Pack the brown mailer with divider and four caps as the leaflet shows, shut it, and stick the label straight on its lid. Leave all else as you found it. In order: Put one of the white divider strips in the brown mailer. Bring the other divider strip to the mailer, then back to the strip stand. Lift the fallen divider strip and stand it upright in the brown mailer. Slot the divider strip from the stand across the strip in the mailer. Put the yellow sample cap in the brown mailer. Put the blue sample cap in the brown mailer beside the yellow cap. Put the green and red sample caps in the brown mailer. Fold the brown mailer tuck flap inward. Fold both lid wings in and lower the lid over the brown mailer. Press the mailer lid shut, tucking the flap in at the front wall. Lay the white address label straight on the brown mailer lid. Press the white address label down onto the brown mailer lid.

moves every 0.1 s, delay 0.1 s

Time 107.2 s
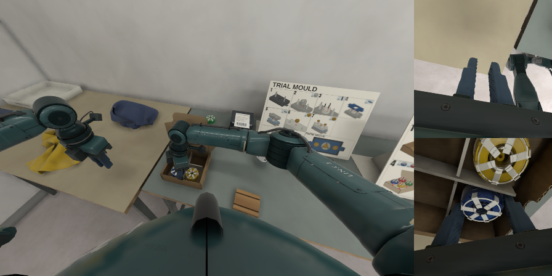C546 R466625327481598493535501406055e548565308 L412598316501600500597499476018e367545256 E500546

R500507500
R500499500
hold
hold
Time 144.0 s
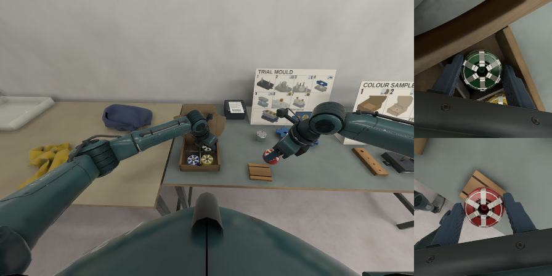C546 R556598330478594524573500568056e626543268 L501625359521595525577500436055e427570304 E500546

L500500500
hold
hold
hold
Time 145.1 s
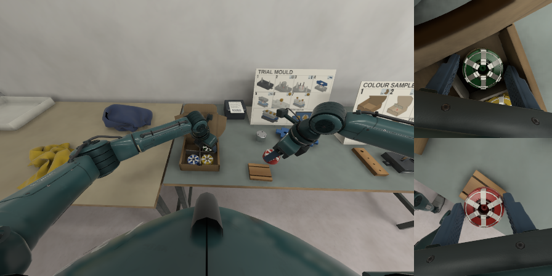C546 R556598330478594524573500568056e626543268 L501626360520595525577500436065e427570304 E500546

hold
hold
hold
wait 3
R488502504500501500500 L499493500
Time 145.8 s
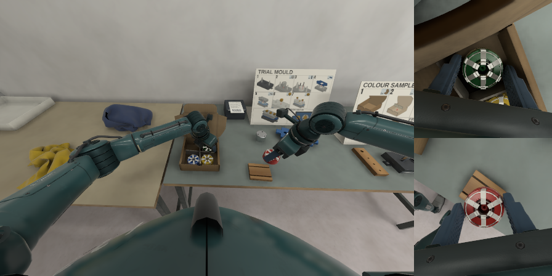C546 R556598330478594524573500568056e626543268 L501626360521595525577500436060e427570304 E500546

R470504510500502500500 L499483499
R457506515500502500500 L498475498
R454506516500503500500 L496474496500499499500
R454506516500503500500 L490472489
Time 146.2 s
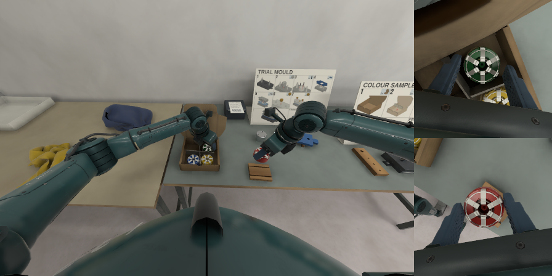C546 R548599333478594524574500567056e620545278 L500621359521595525577500436060e425568305 E500546

R454506515501503500500e465508537 L480471478
R453506515501503500500e462507535 L475474467
R454505516501503500500e460506532 L475481459
R454505516500503500500e459505529 L477487454
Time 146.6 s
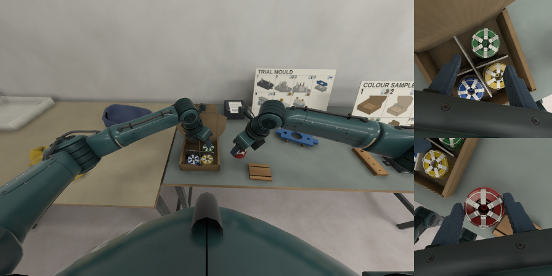C546 R526602341479594525578500563056e605549294 L493608350521594526578500437060e414565303 E500546

R455505516500502500500 L477490454
R454506516501502500500 L477491453
R454506516501503500500 L477490453e471494482
R455506515500503500500 L483493465
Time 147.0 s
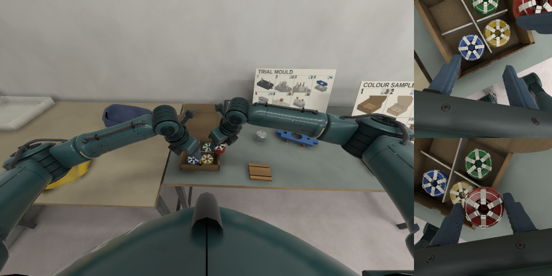C546 R509604347481595526580500560056e587552305 L484603333521594526578500437060e400565295 E500546

R455505515500503500500 L493497484
R467505511
R484502506
hold
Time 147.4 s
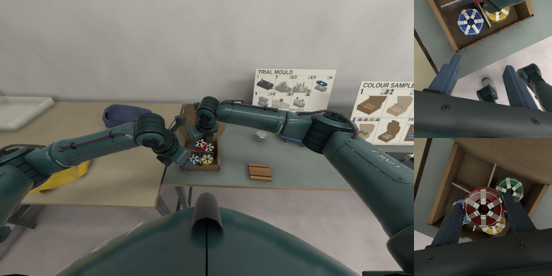C546 R488607353482595526582500557056e568554311 L479601322521594525578500437060e395563292 E500546

hold
hold
hold
R490504509506503504500
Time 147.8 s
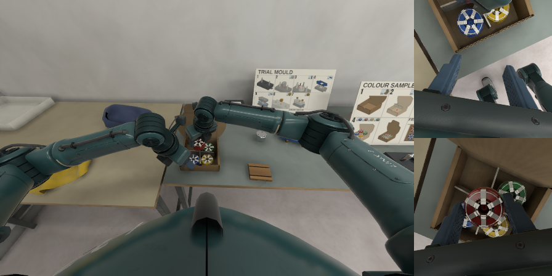C546 R487607354482595527582500557056e567554311 L479601322521594525578499437060e395563292 E500546

R481508518511506508500
R480513519511505508500
R487515515508504505500
R492514509504502503500
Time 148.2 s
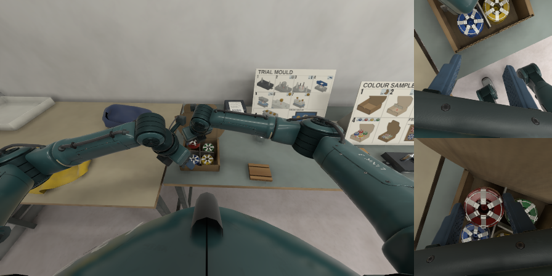C546 R481611360476589539586501551056e565557310 L479601322521594525578499437060e395563292 E500546

R497511505
R500506502
hold
R500500500
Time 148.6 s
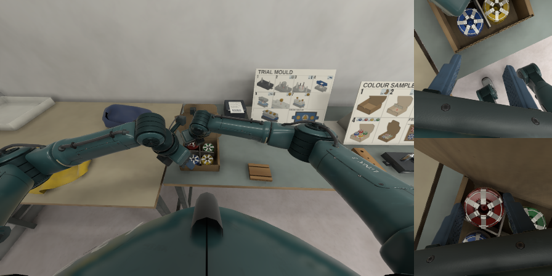C546 R479615362475587542586501550056e563560310 L479601322521594525578499437060e395563292 E500546

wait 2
R500502500e500497501
R499504500
R500505500
R501504499499499500500
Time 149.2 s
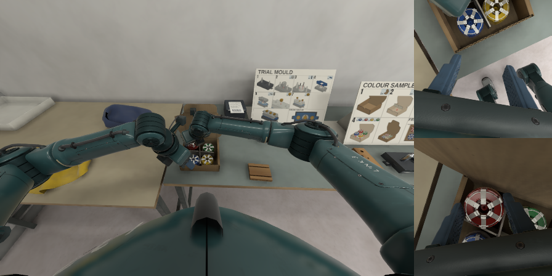C546 R479616362475587542586501550056e562560310 L479601322521594525578499437060e395563292 E500546

R502503498499498500500
R502502497499497499500
R503502496499496499500
R503501496499496499500
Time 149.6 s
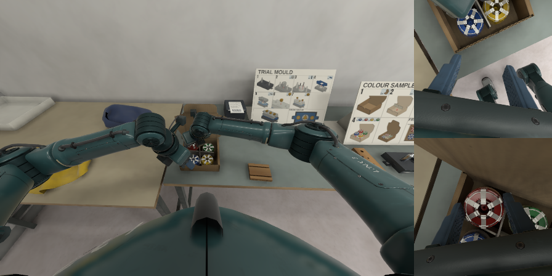C546 R480617361474588540585501553056e563560309 L479601322521594525578499437060e395563292 E500546

R503501496499496499500
R503501496498497499500
R502501497
hold
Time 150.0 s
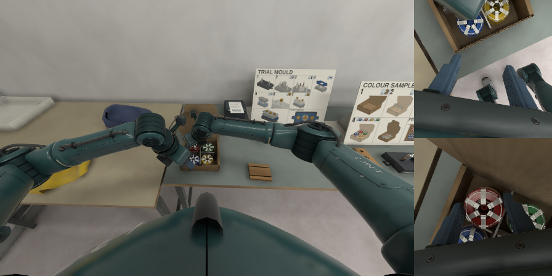C546 R481618359473589537582501557056e565560309 L479601322521594525578499437060e395563292 E500546

hold
hold
R499501502498498499500
R498501503496495497500
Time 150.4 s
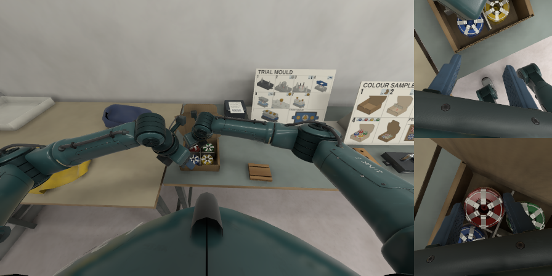C546 R481618359473589536582501557056e565560309 L479601322521594525578499437060e395563292 E500546

R497500503496495496500
R498500503496495496500
R498501503495495496500
R498501502495495497500
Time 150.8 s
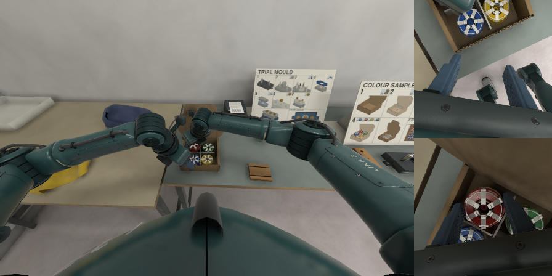C546 R480618360475592530578501562056e561559310 L479601322521594525578499437060e395563292 E500546

R498501501497497498500
hold
hold
hold
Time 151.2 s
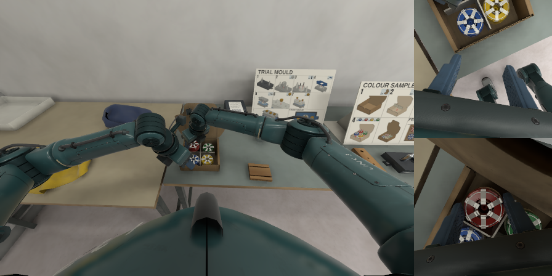C546 R480619361477594524575501566056e557558311 L479601322521594525578499437060e395563292 E500546

R500502500
R500504500
R500506499
R500506499
R500506500
